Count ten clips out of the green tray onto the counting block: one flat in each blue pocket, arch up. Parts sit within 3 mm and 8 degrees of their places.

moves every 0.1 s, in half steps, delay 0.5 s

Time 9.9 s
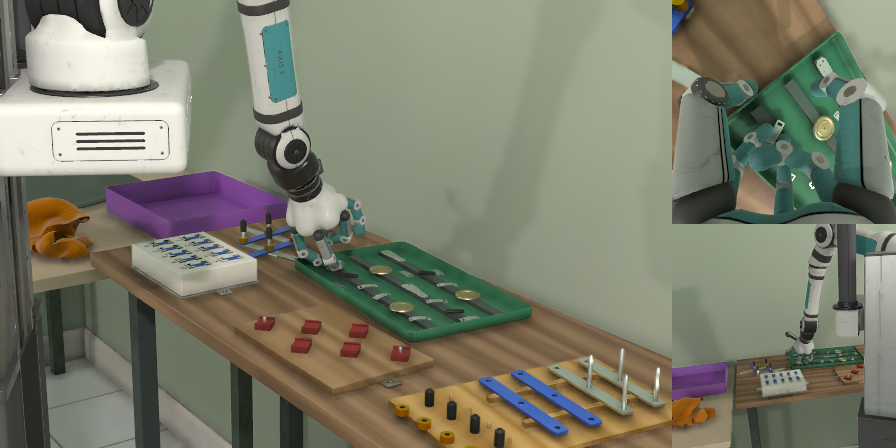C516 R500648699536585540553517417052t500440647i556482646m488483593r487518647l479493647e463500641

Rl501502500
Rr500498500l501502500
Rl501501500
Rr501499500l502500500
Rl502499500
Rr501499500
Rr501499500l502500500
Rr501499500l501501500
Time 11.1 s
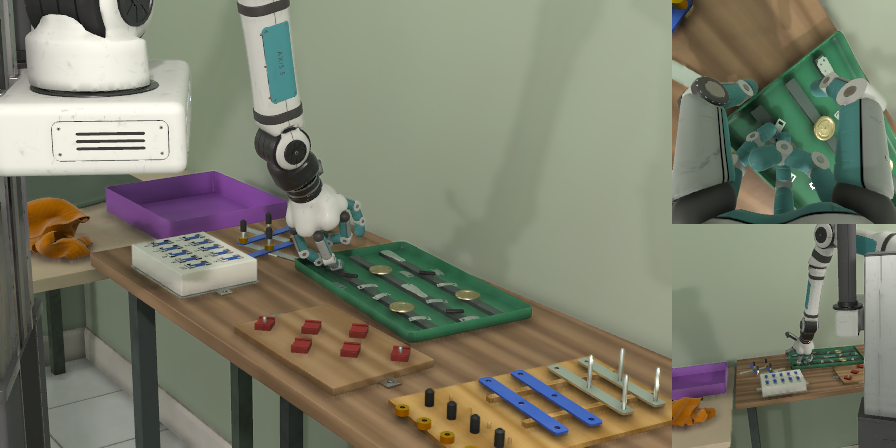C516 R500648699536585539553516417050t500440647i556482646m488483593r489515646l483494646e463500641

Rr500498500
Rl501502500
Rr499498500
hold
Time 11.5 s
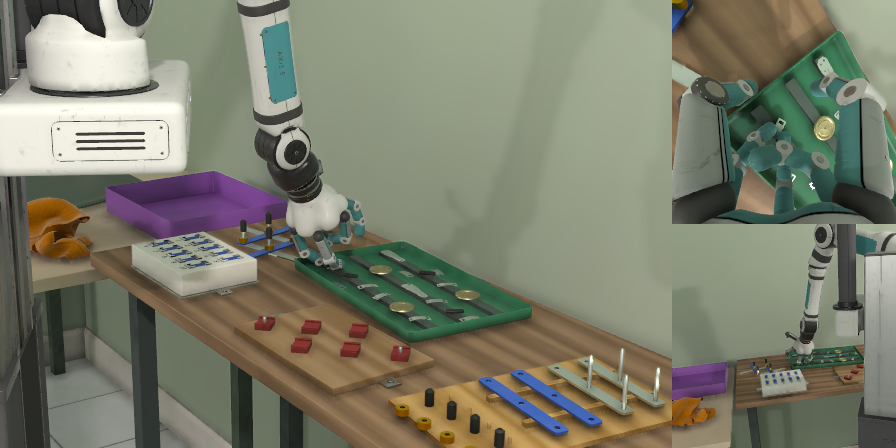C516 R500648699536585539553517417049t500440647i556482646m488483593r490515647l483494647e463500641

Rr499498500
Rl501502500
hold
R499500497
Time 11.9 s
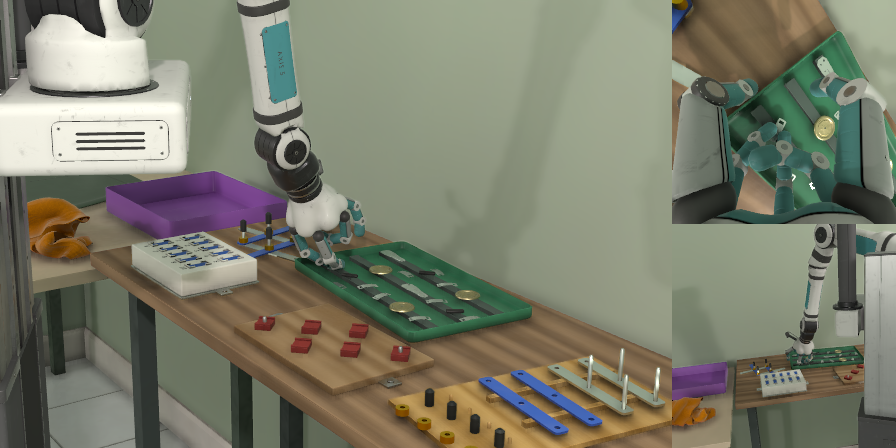C516 R500648699536585540553517417049t500440647i556482646m488483593r490515647l484494647e463500641

R499498497
hold
R499498497
hold
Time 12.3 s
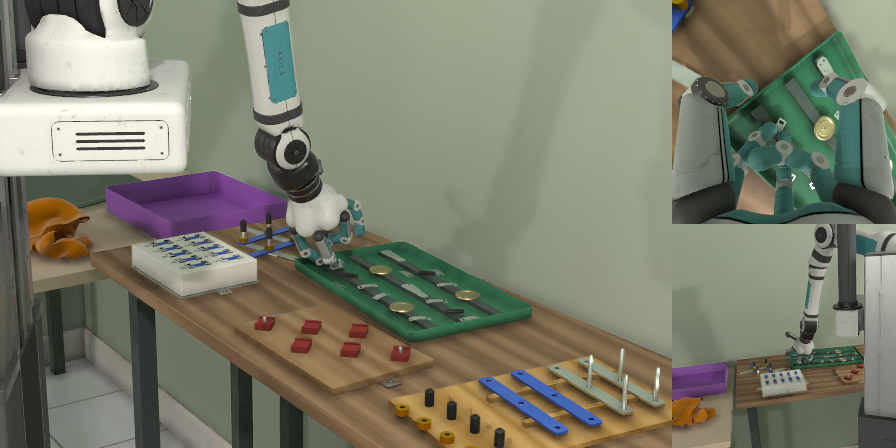C516 R500648699536585540553517417049t500440647i556482646m488483593r490515648l484494648e463500641

hold
R501496498
R496488499
R476476502502500494500
R448468508503502491500
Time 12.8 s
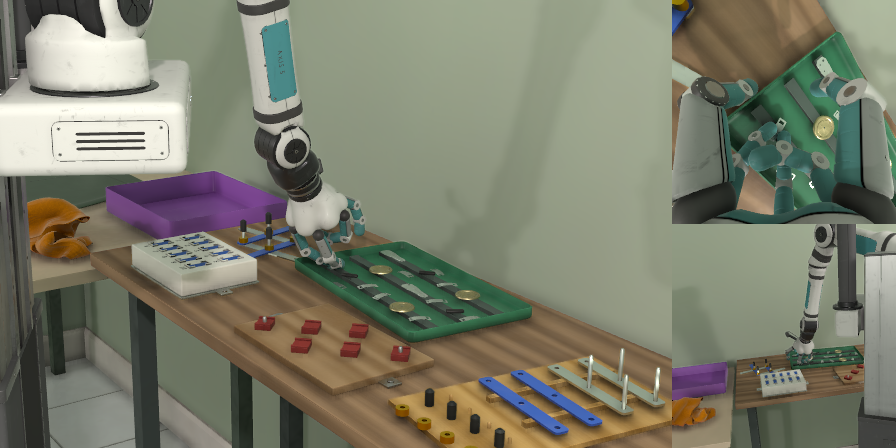C516 R500647699536585539553516417049t500440647i556482646m488483593r490515648l484494648e463500641

R415468516503504486500
R394470523502504484500
R383478523498506489500
R384482525497510497500
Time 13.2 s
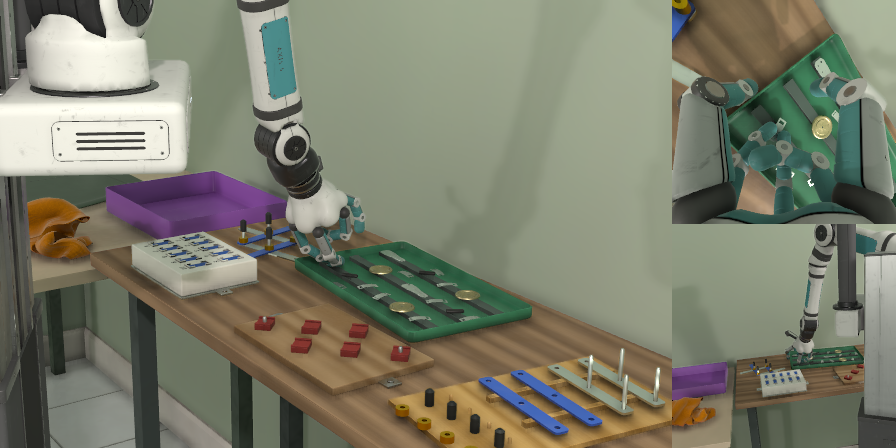C516 R498645700537584540553516417049t500440647i556482646m488483593r489515648l484494648e461497641

R386484526497514508500
R386488526499514515500
R386494526500514517500
R390498526498516516500
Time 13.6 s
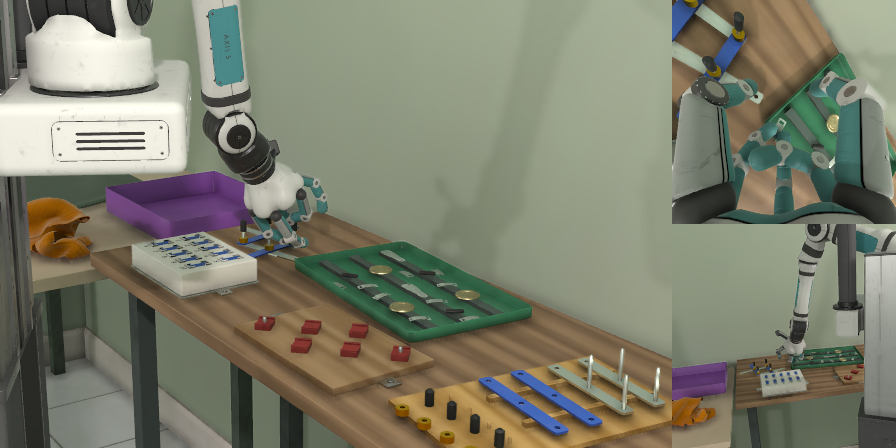C516 R478638704546580539552512415049t500440647i556482646m488483593r489515648l484494648e443493644

R409504522498514512500
R431512515499510508500
R462514505499506504500
R485510501
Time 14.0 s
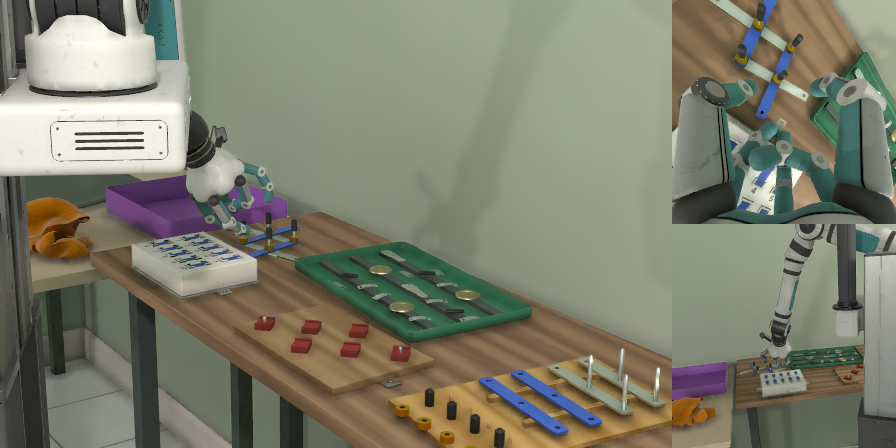C516 R453635710543584534542515411049t500440647i556482646m488483593r489515648l484494648e427492645

R498506499
hold
hold
hold
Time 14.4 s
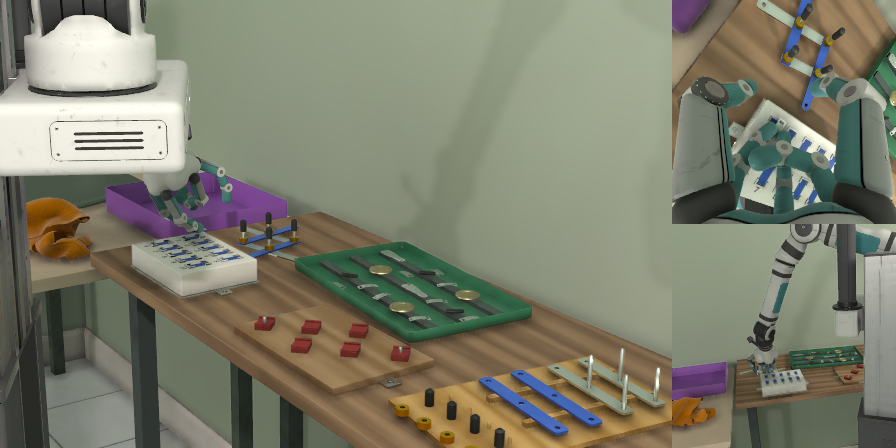C516 R437637714541587529534515407049t500440647i556482646m488483593r489515648l484494648e418495645

hold
R503502499
hold
R503502497
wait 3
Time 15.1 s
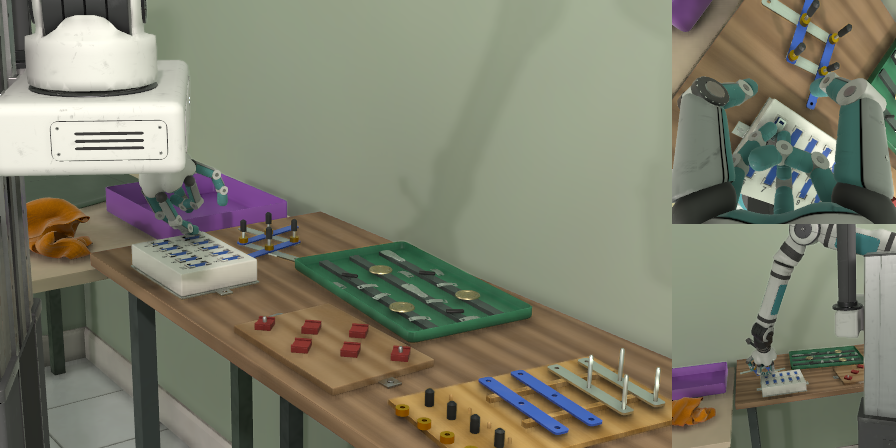C516 R437638714540587529534515407049t500440647i556482646m488483593r489515648l484494648e418495646

hold
hold
hold
hold
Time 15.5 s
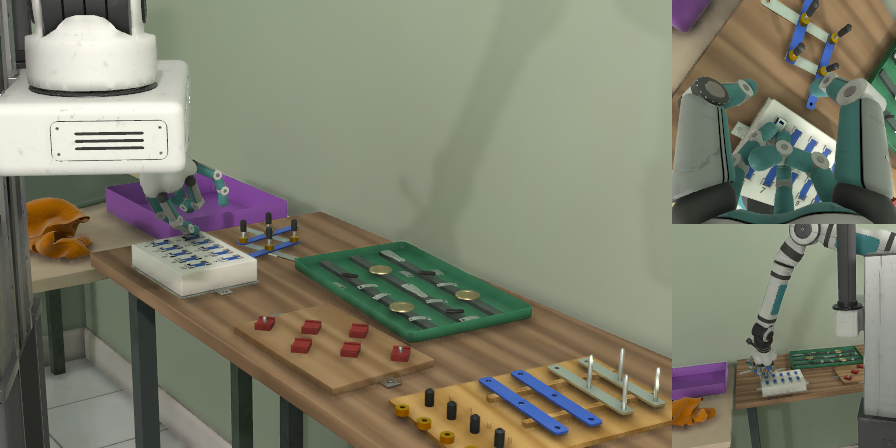C516 R437638714540587529534515407049t500440647i556482646m488483593r489515648l484494648e418495646

hold
R499506497500496500500
R500510496500492500500
R500512496500492500500
R501510496
R501506498
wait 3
Rr499501500l499500500
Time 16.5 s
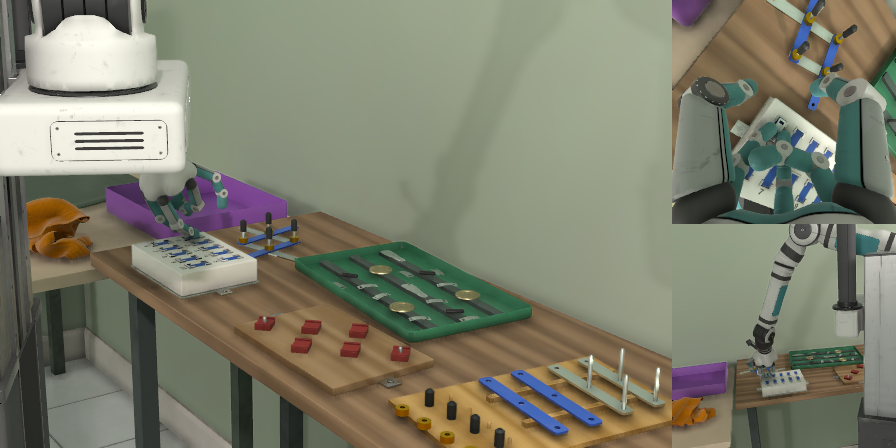C516 R437639714539587531538515409049t500440647i556482646m488483593r489515648l484494648e419496646

hold
hold
Rr499502500l499499500
Rr499501500l499499500
hold
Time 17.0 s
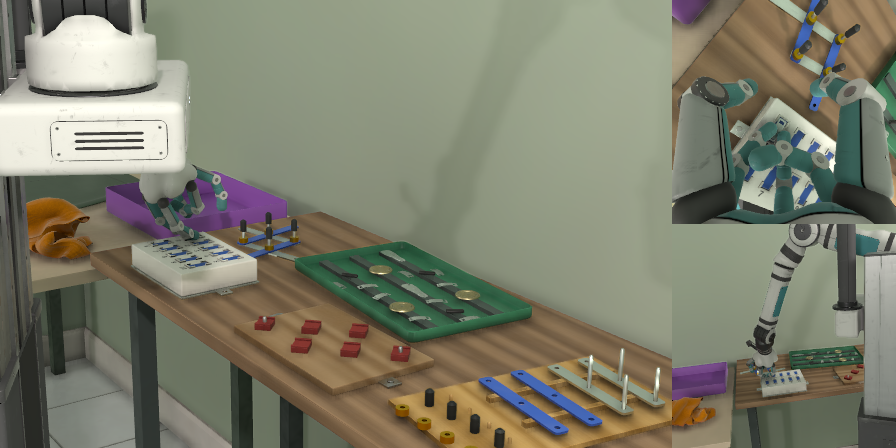C516 R437640714539587531538515409049t500440647i556482646m488483593r489515648l484494648e419496646

Rl499500500
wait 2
R501494498
R506488496
R524484486r499501500l499500500
R548484473501504498500l498500499
R575490459499506497500r499501499
R593496451498508495500r499501499l498499499
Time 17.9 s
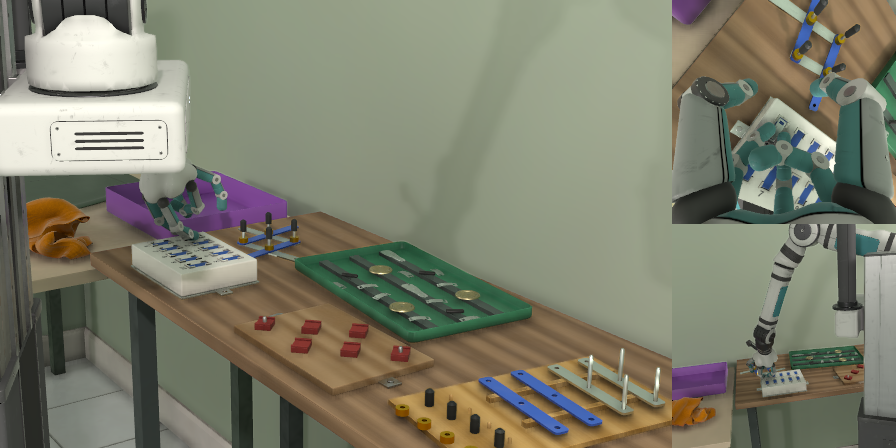C516 R437640714539587531538515409050t500440647i556482646m488483593r488516647l482494648e419496646

R601502446498510495500
R601506446498510493500
R601508446499510491500r500501500l499500500
R598510447499512491500
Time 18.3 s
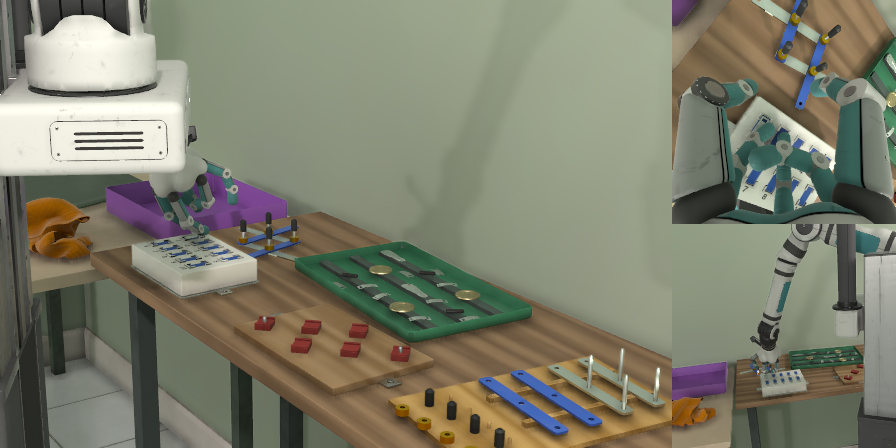C516 R446636709541586530536515408051t500440647i556482646m488483593r488517647l481494647e424491645

R599510445501512492500
R599512445500512494500
R599514445501512496500
R598514447504514500500
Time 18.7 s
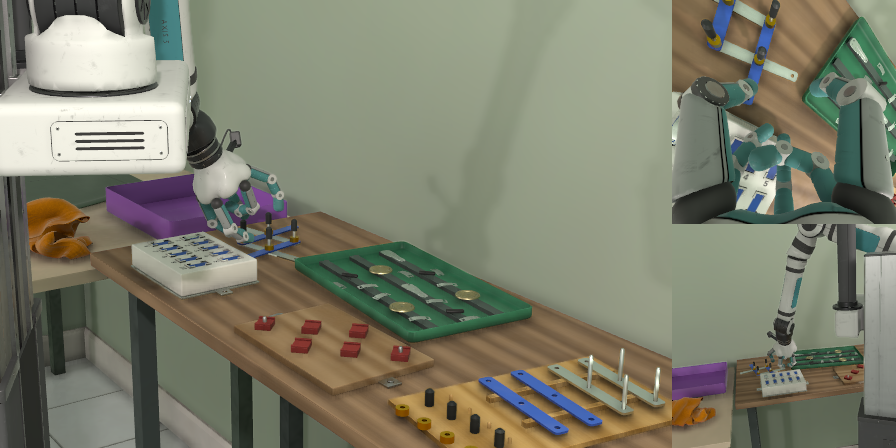C516 R468637698546585526530512406052t500440647i556482646m488483593r487518646l479493646e436490644

R598516447505516504500
R596518448504516506500
R580520457504514506500
R557522468504510506500
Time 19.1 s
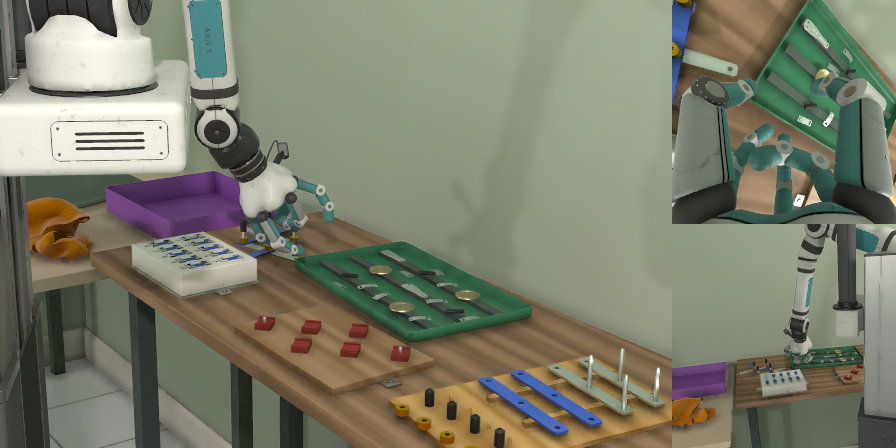C516 R489639687552583522522511403052t500440647i556482646m488483593r487518647l479493646e449491642

R530518481503506503500
R512510492
R501504496
hold
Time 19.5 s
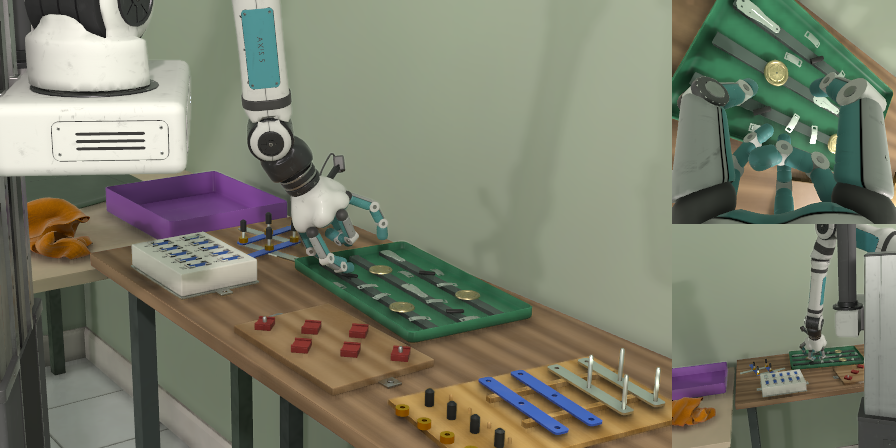C516 R509643677551584519511515402052t500440647i556482646m488483593r487518647l479493646e464493638

hold
hold
R499502497
hold
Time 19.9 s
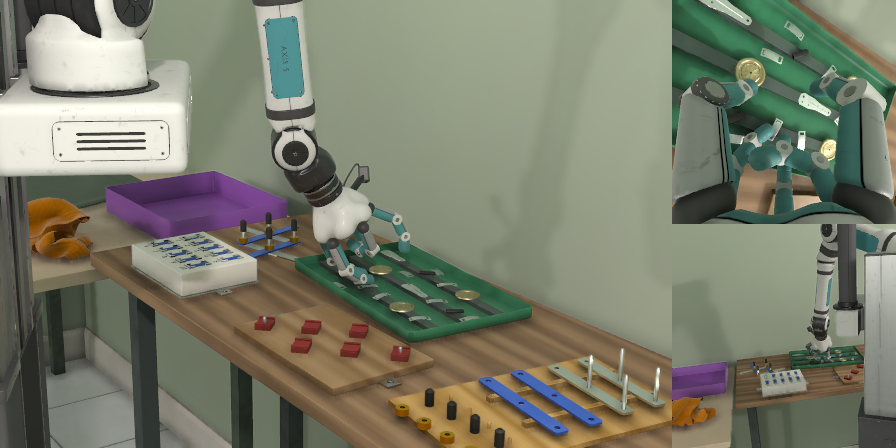C516 R514645675550585518508517402052t500440647i556482646m488483593r487518647l479493646e468495636

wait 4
R494500498
hold
hold
R499500497
hold
hold
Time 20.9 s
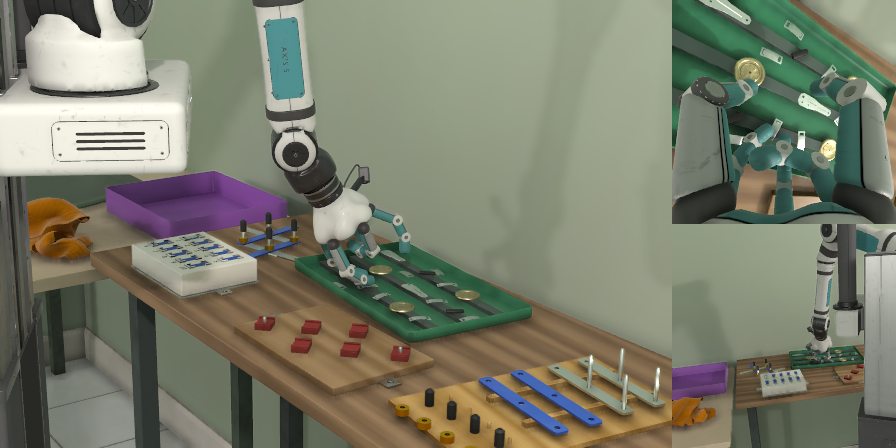C516 R514645674550585518508516402052t500440647i556482646m488483593r487518647l479493646e468495637

R499506497
R501510498500502500500
R501512498
R501508498
R499506497
R499504497
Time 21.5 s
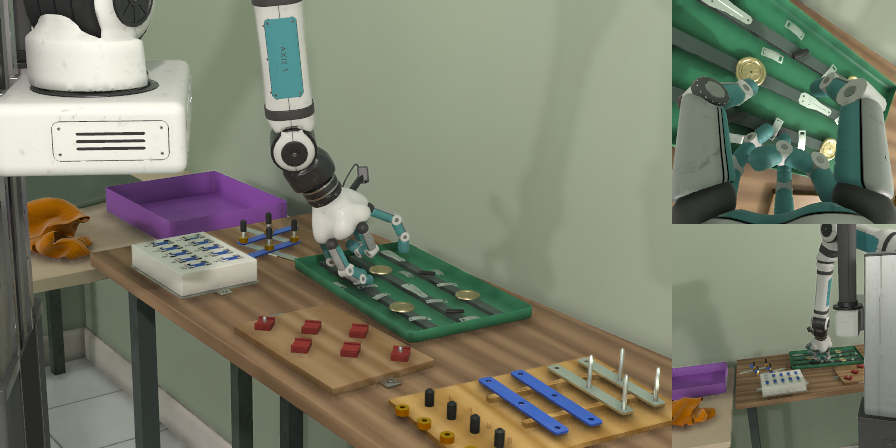C516 R513645675550585518508516402052t500440647i556482646m488483593r487518647l479493646e468496637

hold
hold
Rr501499500l501500500
hold
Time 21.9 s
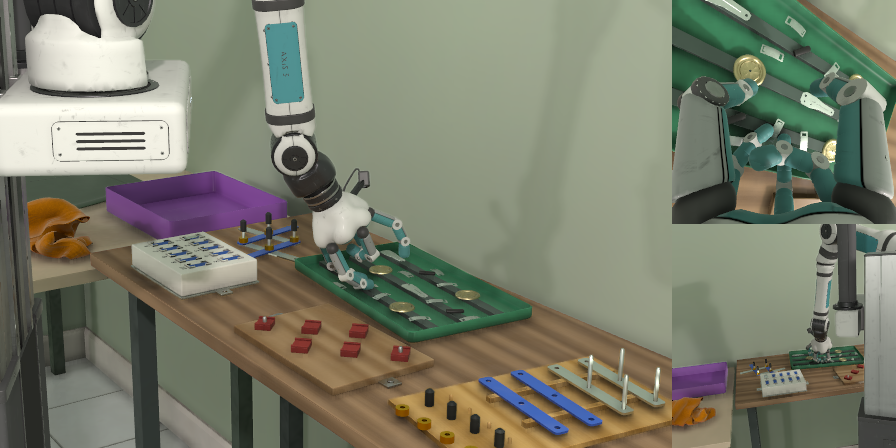C516 R514647675550585518507516402052t500440647i556482646m488483593r487518647l479493646e468497637

hold
Rr501499500l501501500
Rr501499500l501501500
Rr501499500
Rr501499500l502500500
Rr501499500
Rr500498500
Rr500498500l501501500
Rr501499500l501501500
Rr501499500l501501500
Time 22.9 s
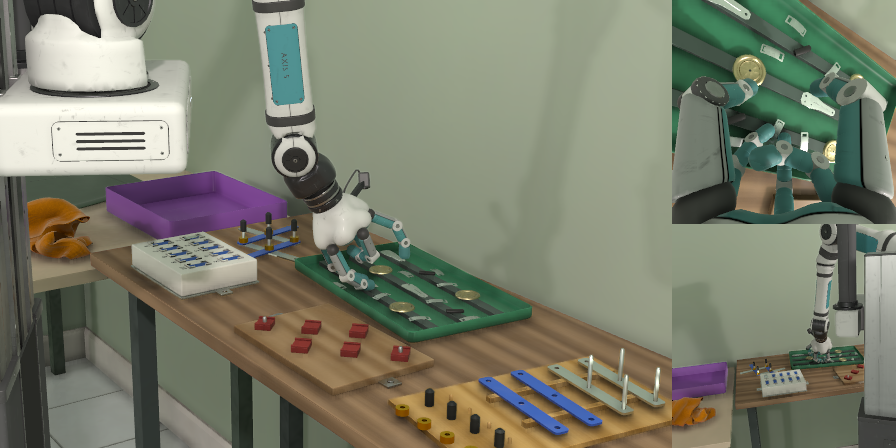C516 R514648674550585518507516402050t500440647i556482646m488483593r489516647l481494646e468498637

hold
Rl501500500
Rr500498500
hold
Rl501501500
hold
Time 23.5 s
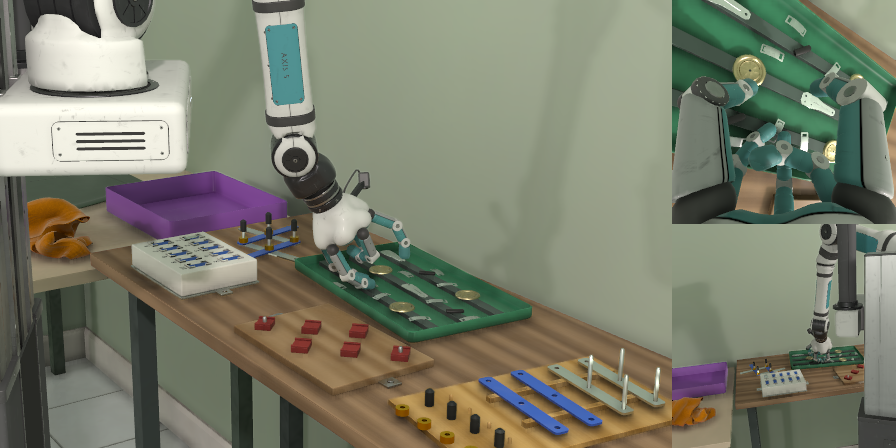C516 R514648674550585518507516402049t500440647i556482646m488483593r490515647l482494647e468498637

Rl501502500
hold
R499494497
R496484499r500498500l501502500
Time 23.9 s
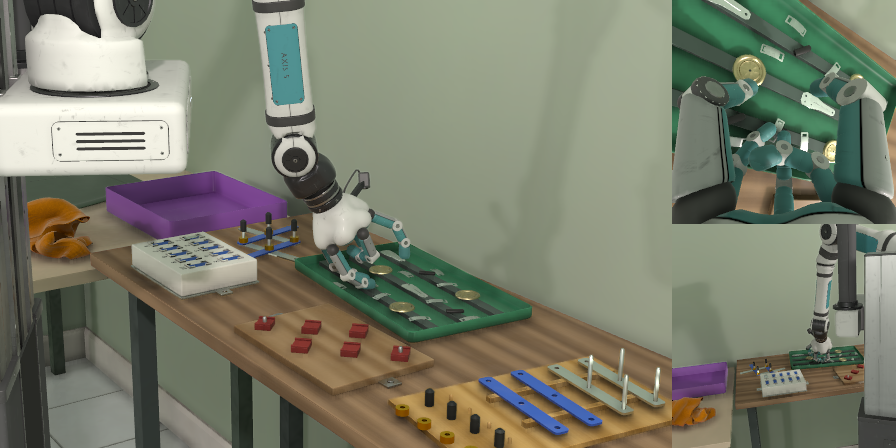C516 R514648674550585518507516402049t500440647i556482646m488483593r490514647l483494647e468498637

R481468506501496498500
R458458516500494494500
R425460530497490490500
R400468540495488490500
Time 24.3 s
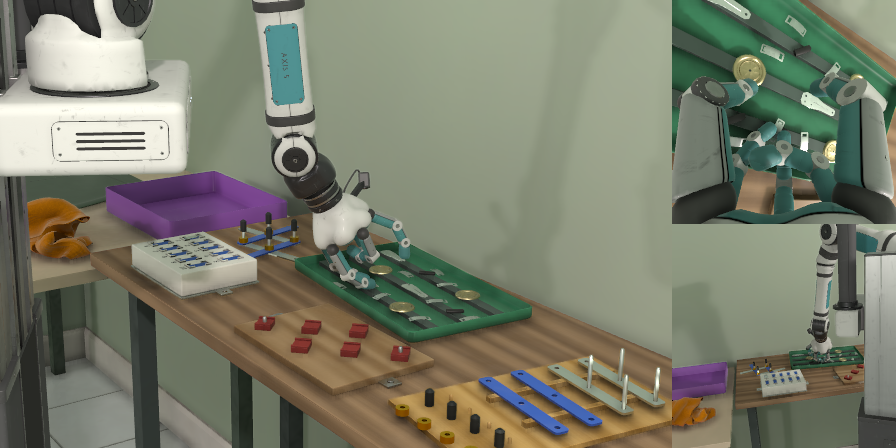C516 R514647674550585518507516402049t500440647i556482646m488483593r490514647l483494647e468497637

R389476546496486492500
R386484548497486497500
R388488548499488502500
R388492548500490504500
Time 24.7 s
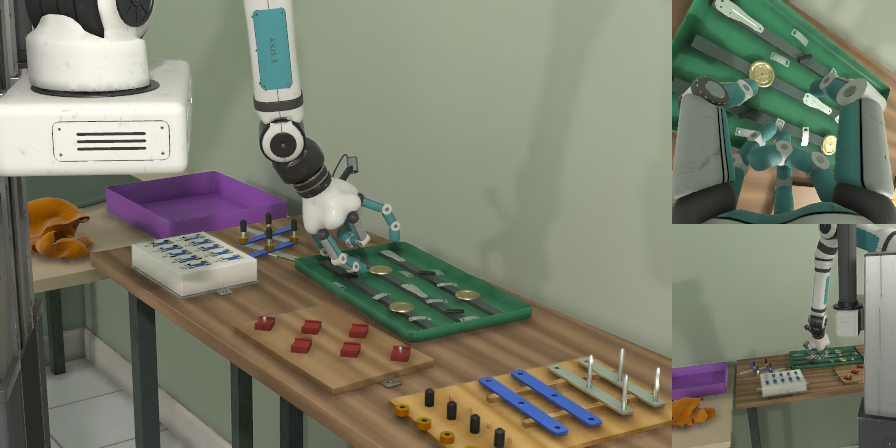C516 R505639678552583520512515402049t500440647i556482646m488483593r490514648l483494648e460491638

R388498548502490507500
R388502550501490509500
R388504548501492509500
R391508547502492507500
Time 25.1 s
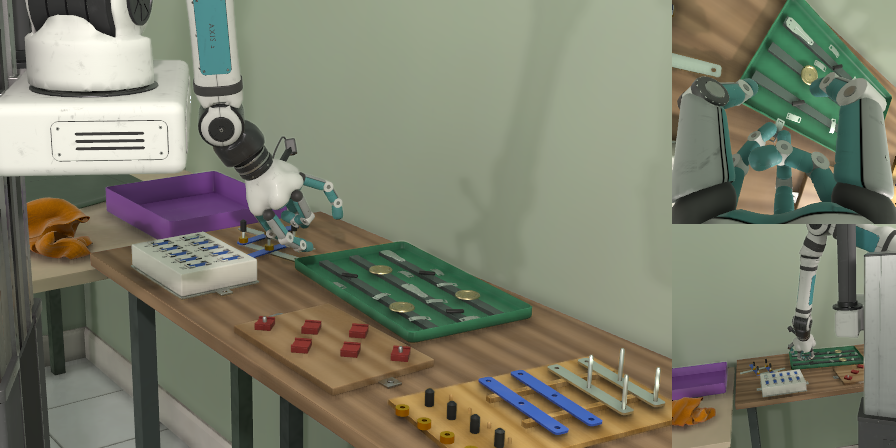C516 R482635689553582523522513403049t500440647i556482646m488483593r490514648l483494648e443488642

R411512538502494505500
R435516527503496503500
R463514514
R485510505
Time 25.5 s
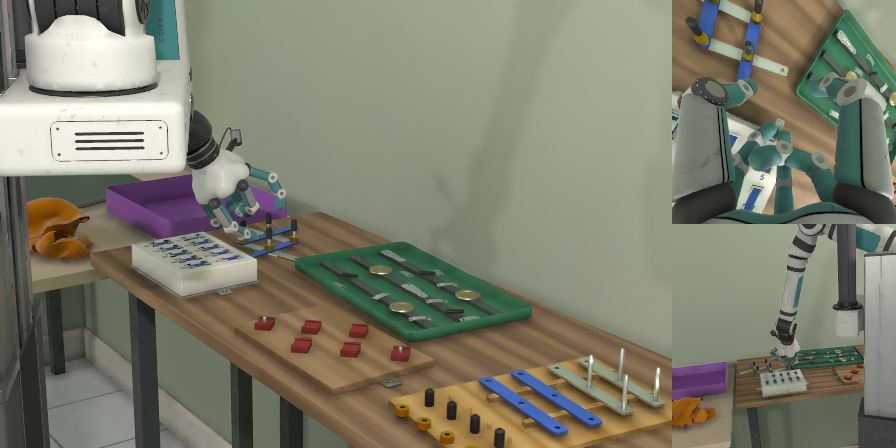C516 R460635699548584526527514405049t500440647i556482646m488483593r490514648l483494648e432488643

R497506501500498500500
hold
hold
hold
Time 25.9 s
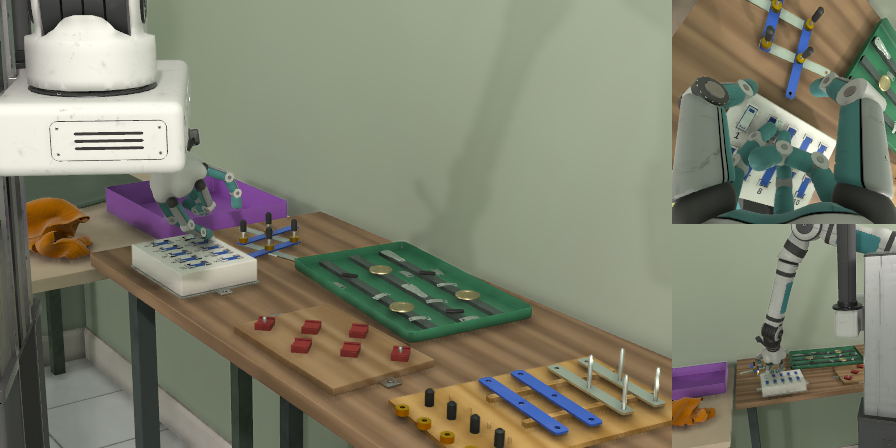C516 R442637707545585529530517406049t500440647i556482646m488483593r490514648l483494648e419493645

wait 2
R503502497
hold
R503502497
hold
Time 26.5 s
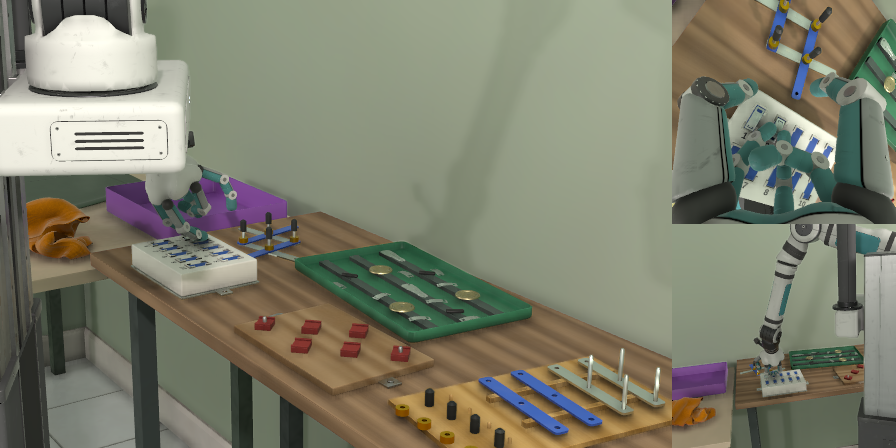C516 R442638707544585530531516406049t500440647i556482646m488483593r490514648l483494648e419493645

hold
R501504498500502500500
R501508498500504500500
R499508497
R499506497
R501504498
hold
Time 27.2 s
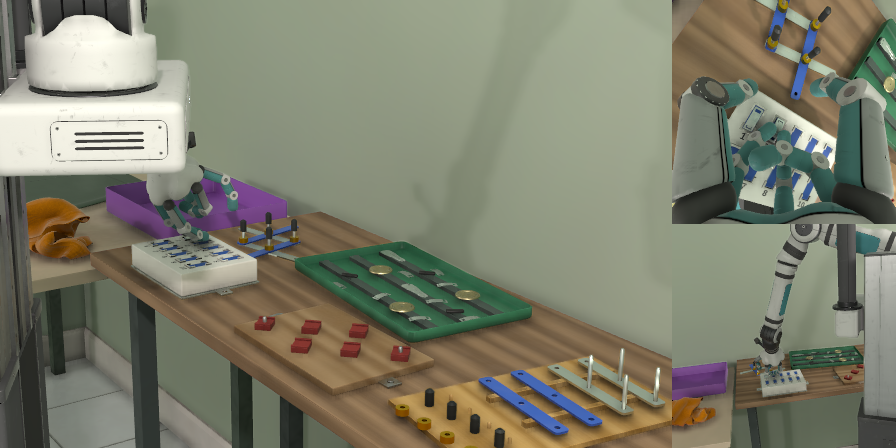C516 R442638707544585530531516406049t500440647i556482646m488483593r490514648l483494648e419493645

hold
hold
Rr499501500l499500500
hold
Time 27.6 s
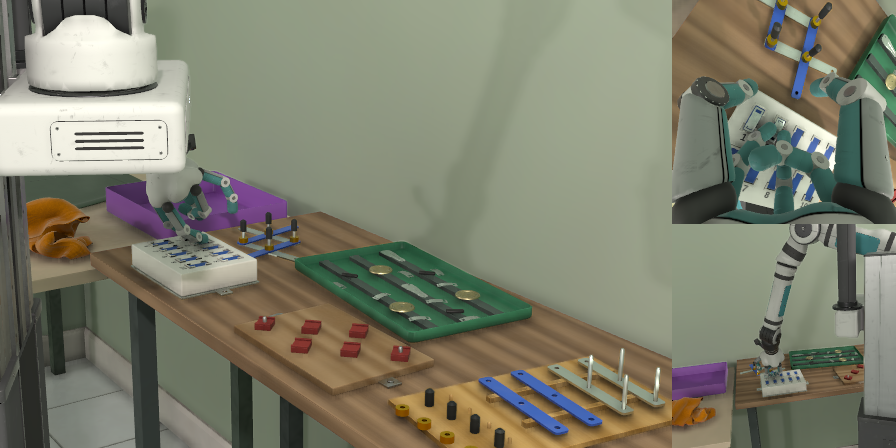C516 R442639707545585529529516406049t500440647i556482646m488483593r490514648l483494648e419495646

hold
Rr499501500l499499500
Rr499501500l499500500
Rr499501500l499500500
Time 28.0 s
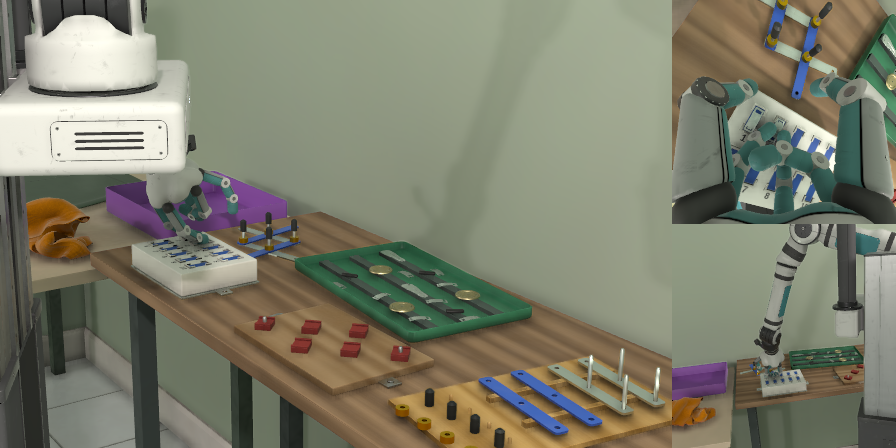C516 R442640707545585529529516406049t500440647i556482646m488483593r490514648l483494648e419495646

Rr499501500l498500500
Rr499501500
Rr499501500
Rr499501500l499499500
Rr499501500l499499500
Rr499501500
Rr499501499l499500499
R501494496r500501499
R504486495
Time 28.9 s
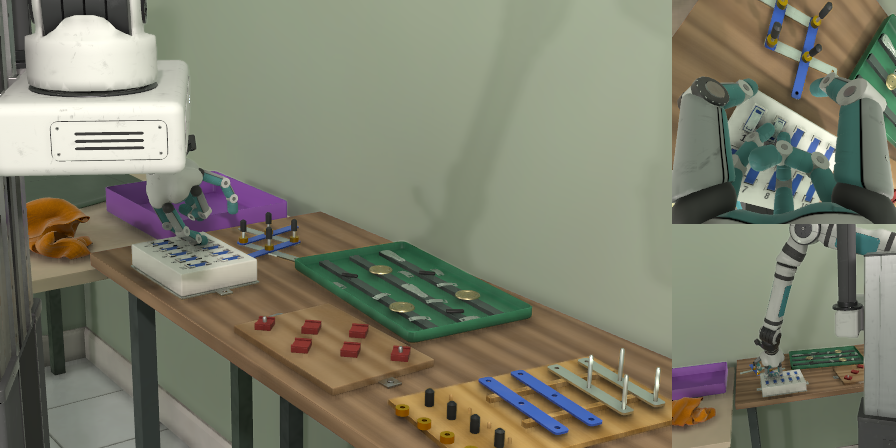C516 R442640707545585529529516406052t500440647i556482646m488483593r487517648l480493648e419495646

R520476486501496498500
R542472473500492494500
R571478458498486489500
R592490447495482483500
R601500439496480482500
R602506437496480482500
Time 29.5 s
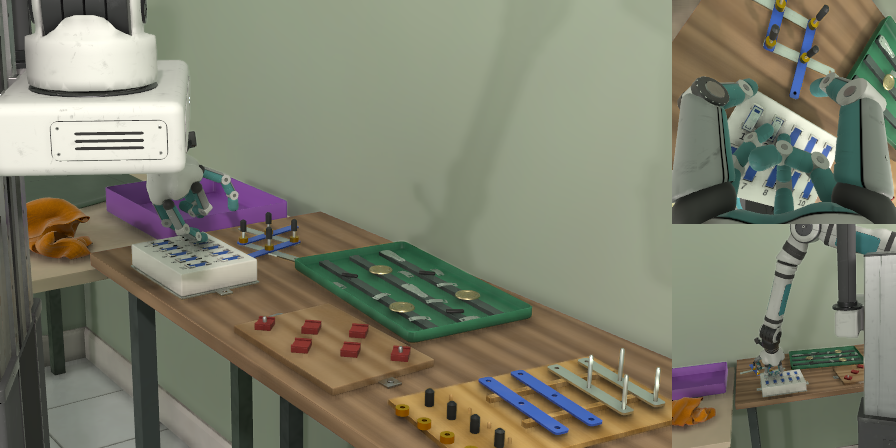C516 R443637707545585529530516406052t500440647i556482646m488483593r487518647l479493647e419493645

R602512437499482485500
R601514439500486487500
R601516439501490496500
R601516441503492503500
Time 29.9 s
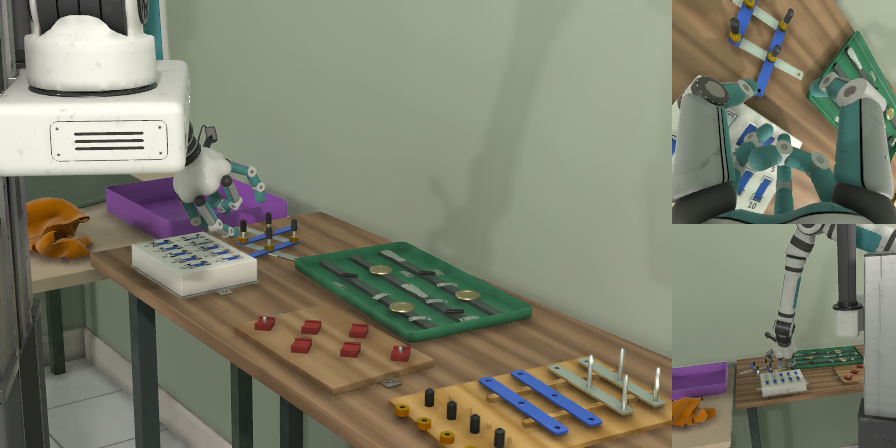C516 R461633696550580533543510410052t500440647i556482646m488483593r487518647l479493647e430487643

R602518442503496510500
R602520442503500514500
R602522444502500518500
R597524446499500519500
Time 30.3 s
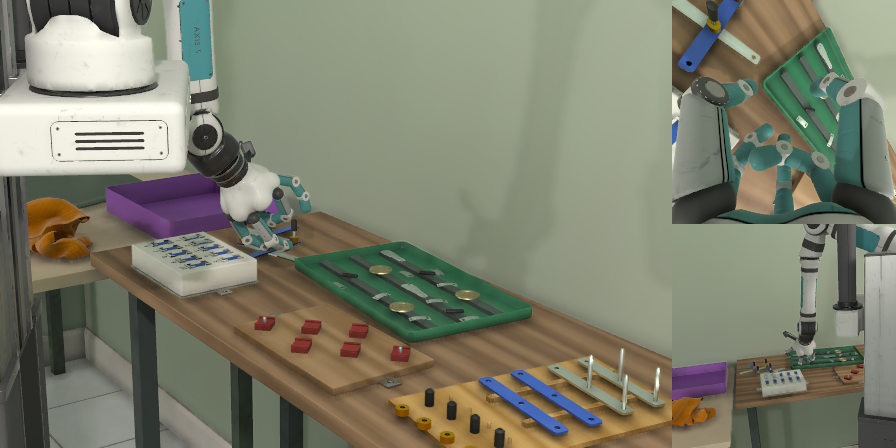C516 R483636683552576538553506415052t500440647i556482646m488483593r487518647l479493647e447488641

R581524455498500516500
R559522466498500512500
R533516480
R512510492
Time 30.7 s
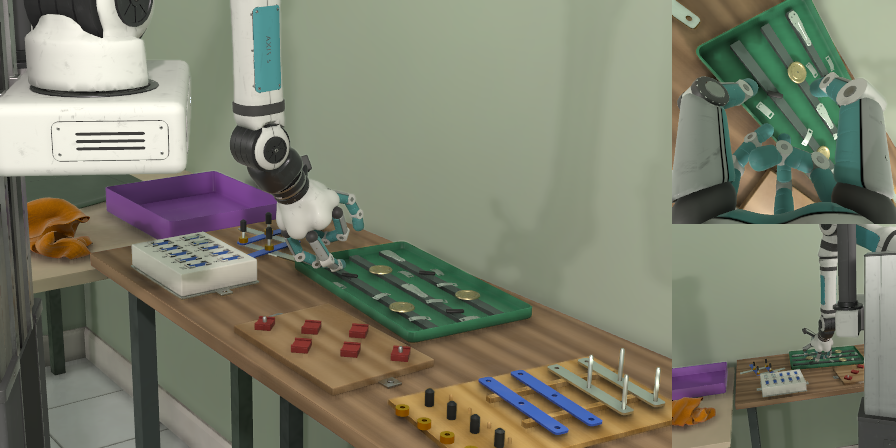C516 R505640672544580541553513416052t500440647i556482646m488483593r487518647l479493647e470490633

R501506496
hold
hold
hold
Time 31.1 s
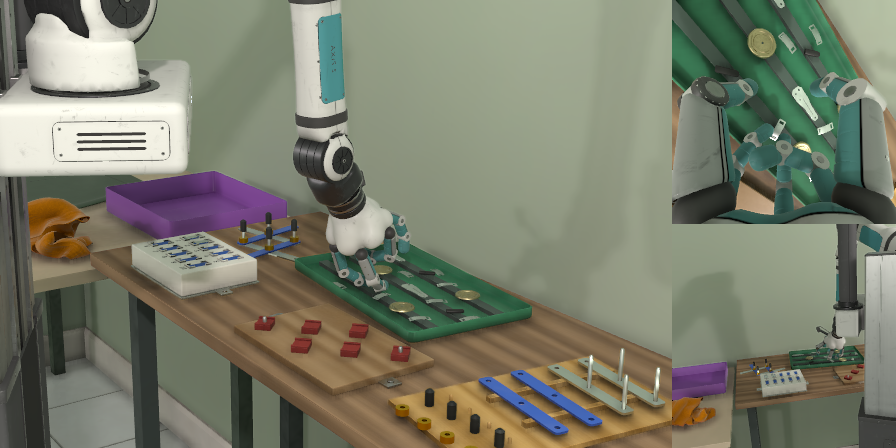C516 R518644664536585539552517416052t500440647i556482646m488483593r487518647l479493647e483492625

hold
hold
hold
R494500500
hold
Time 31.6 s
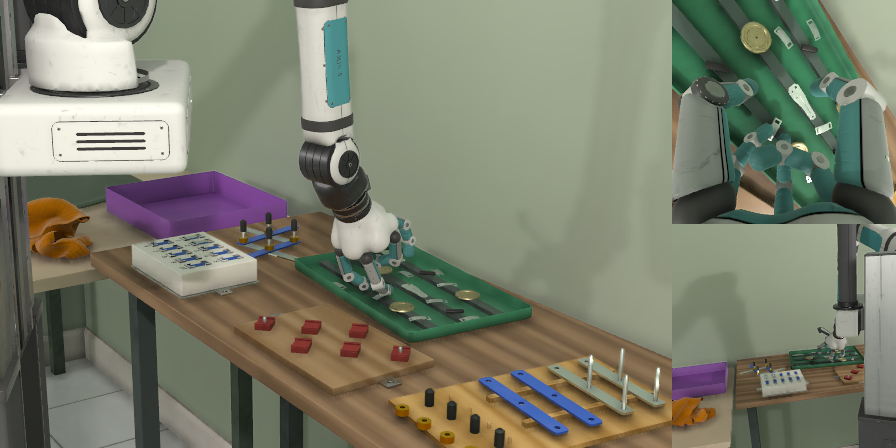C516 R519645664536585539552517416052t500440647i556482646m488483593r487518647l479493647e483493625

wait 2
R500506500
R500510500499500502500
R498512499
R498510499
hold
